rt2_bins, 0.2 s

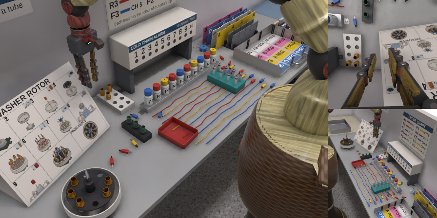R 766 -16 229, -1 0 -100, 22 97 0, 29. Base. Camera 175 729 871, 29 -70 -65, -93 -38 0

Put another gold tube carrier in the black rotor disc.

0 136 96 117 128 128 120 198 128 128 128
